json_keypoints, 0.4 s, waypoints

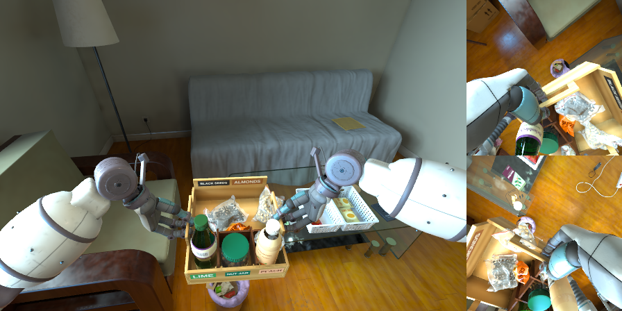R 574 -65 1003, -21 86 -48, 9 -47 -88, 4, tips 21 52 151, 30 75 154, 5 78 154. L 519 197 1006, 19 -86 -47, 11 -46 88, 6, tips 22 -49 152, 30 -74 153, 7 -76 154. Base. Head 8 36. Camera 147 12 1541, 80 11 -59, 14 -99 0
{"right": {"points": [598.8, -167.5, 1060.1, 572.9, -59.3, 1013.5, 575.1, -70.4, 992.6], "thumb": [21.1, 52.4, 151.2], "index": [29.9, 75.0, 154.1], "middle": [5.4, 78.0, 153.9]}, "left": {"points": [496.1, 300.1, 1063.1, 519.9, 190.9, 1017.6, 517.2, 202.7, 995.0], "thumb": [22.0, -48.7, 152.2], "index": [30.5, -73.6, 153.3], "middle": [6.5, -75.9, 153.7]}, "base": [0.0, 0.0, 0.000], "head": [0.141, 0.628]}

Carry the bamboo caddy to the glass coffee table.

{"right": {"points": [599.5, -172.2, 1065.6, 574.0, -64.6, 1018.0, 575.6, -73.8, 1000.4], "thumb": [28.0, 78.4, 139.1], "index": [29.3, 56.0, 146.9], "middle": [5.5, 64.9, 148.8]}, "left": {"points": [493.8, 304.0, 1068.1, 518.3, 195.8, 1021.1, 516.2, 205.0, 1003.2], "thumb": [25.1, -73.6, 141.3], "index": [29.4, -52.7, 144.1], "middle": [6.1, -62.8, 147.5]}, "base": [8.0, -4.8, 0.004]}
